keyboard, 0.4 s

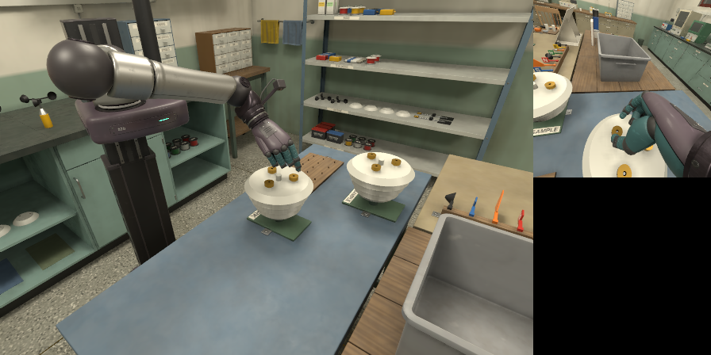R 60 378 698, 41 90 13, 39 -4 -92, 20, tips 15 22 124, 15 71 125, 7 43 74, -10 40 66, -21 39 60. Base. Camera 577, -1 51 86, 100 3 0

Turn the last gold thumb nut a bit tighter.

> f5 q15 j1 x1
